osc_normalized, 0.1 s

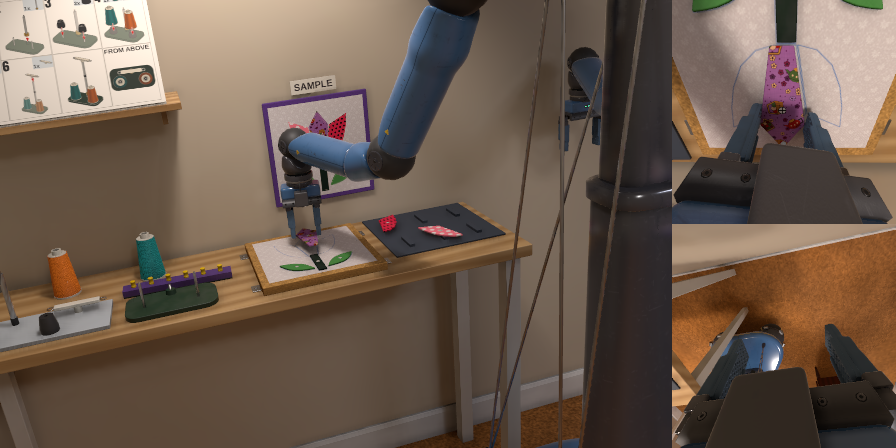R 567 -380 141, 0 0 -100, 0 -100 0, 94. L 533 431 57, 0 0 -100, 20 98 0, 52. Base. Camera -919 711 614, 91 -22 -35, -28 -96 -10

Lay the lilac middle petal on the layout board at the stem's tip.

[0.000, 0.000, 0.000, 0.000, 0.000, 0.000, -1.00, 0.000, 0.003, -0.001, 0.000, 0.000, 0.000, 0.00, 0.000, 0.000, 0.000]
